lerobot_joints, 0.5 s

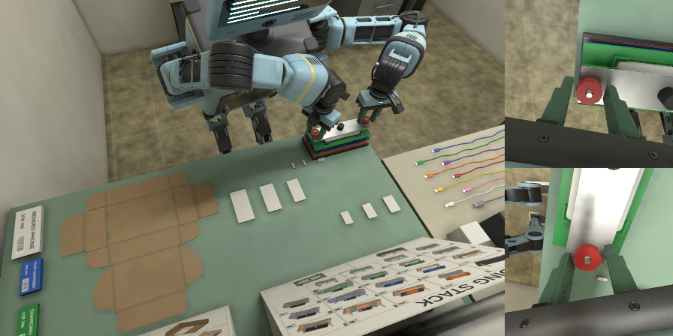R joints 159 -11 -114 98 -50 60 161, 355 109 95, 0 -1 -100, 95 32 0, 37. L joints 124 70 -83 131 -82 97 -134, 382 303 97, 0 0 -100, -26 -97 0, 37. Torso joints 368. Base. Camera 817 -348 867, -47 23 -85, 44 90 0
{"right_j1.pos": 159.0, "right_j2.pos": -10.8, "right_j3.pos": -113.8, "right_j4.pos": 98.4, "right_j5.pos": -50.4, "right_j6.pos": 60.2, "right_j7.pos": 160.6, "right_grip.pos": 34, "left_j1.pos": 124.4, "left_j2.pos": 70.4, "left_j3.pos": -83.5, "left_j4.pos": 131.0, "left_j5.pos": -81.6, "left_j6.pos": 97.1, "left_j7.pos": -133.8, "left_grip.pos": 34, "t1.pos": 367.5, "forward.pos": 0.0, "left.pos": 0.0, "turn_left.pos": 0.0}

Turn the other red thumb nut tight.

{"right_j1.pos": 151.0, "right_j2.pos": -8.0, "right_j3.pos": -106.6, "right_j4.pos": 98.1, "right_j5.pos": -60.1, "right_j6.pos": 68.3, "right_j7.pos": 124.8, "right_grip.pos": 34, "left_j1.pos": 128.0, "left_j2.pos": 70.6, "left_j3.pos": -86.9, "left_j4.pos": 131.3, "left_j5.pos": -80.9, "left_j6.pos": 96.1, "left_j7.pos": -70.8, "left_grip.pos": 34, "t1.pos": 365.5, "forward.pos": 0.0, "left.pos": -0.2, "turn_left.pos": 0.0}
